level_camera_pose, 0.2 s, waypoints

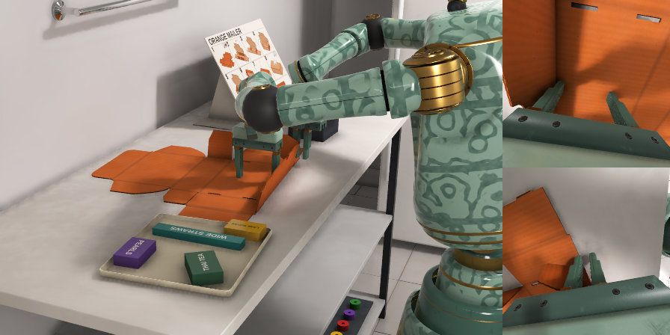R 134 601 1763, -1 100 1, 90 1 -43, 14. L 21 617 1644, 0 100 0, -92 0 39, 80. Base. Camera 632, 0 34 94, 100 -1 0
R533650691499600501590501457014 L505654661500600500408500539080 B500500500

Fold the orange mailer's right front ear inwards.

R534651691499600501591501458014 L504654659500600500407500538080
